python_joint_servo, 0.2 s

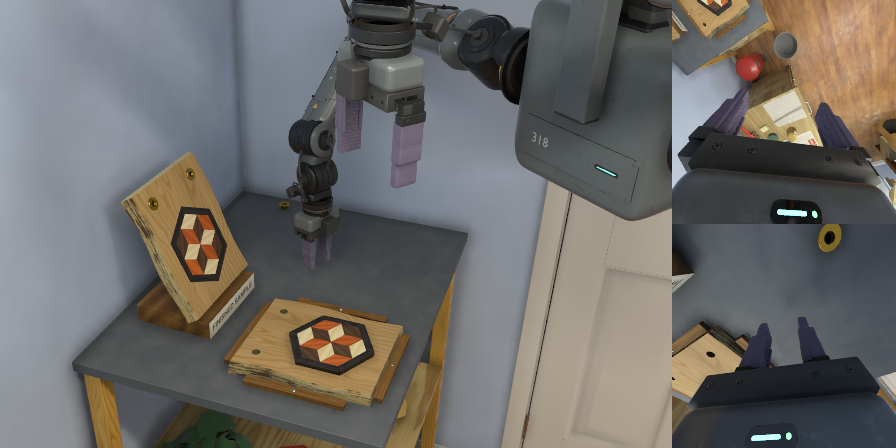R joints 40 92 -89 108 -42 -12 -6, 232 -523 912, 0 0 -100, -96 -28 0, 39. L joints 146 -5 -138 64 -79 71 139, 530 72 1472, 0 0 -100, 0 100 0, 94. Torso joints 745. Base. Camera 1003 701 1839, -48 -72 -50, -84 55 2
right.servo_j([0.690, 1.600, -1.555, 1.876, -0.728, -0.209, -0.098])
right.gripper.move(0.039)
left.servo_j([2.548, -0.086, -2.416, 1.118, -1.385, 1.242, 2.432])
left.gripper.move(0.094)
torso.move(0.745)
base.move(0.000, 0.000, 0.000)

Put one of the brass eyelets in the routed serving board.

right.servo_j([0.650, 1.657, -1.575, 1.779, -0.653, -0.097, -0.133])
left.servo_j([2.548, -0.088, -2.418, 1.117, -1.385, 1.243, 2.432])
